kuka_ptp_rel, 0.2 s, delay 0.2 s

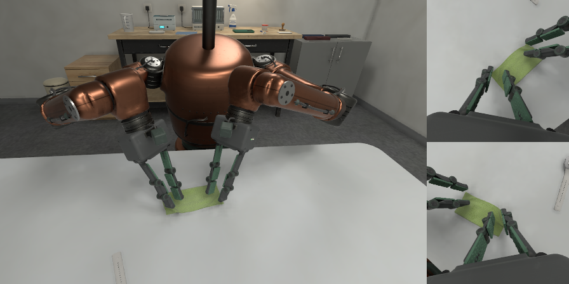R joints 89 60 -42 87 -93 89 -7, 744 -134 794, 23 30 -92, 79 -61 0, 20. L joints 98 43 -48 86 -103 89 16, 729 -22 792, 28 -28 -92, -70 -71 0, 28. Torso joints 100. Camera 1139 -77 1201, -84 9 -54, 9 100 1

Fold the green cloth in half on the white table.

R: PTP_REL {A1 0.86, A2 2.55, A3 1.49, A4 0.90, A5 2.25, A6 2.24, A7 -0.18}
L: PTP_REL {A1 1.07, A2 2.31, A3 1.58, A4 2.33, A5 2.35, A6 2.33, A7 1.04}
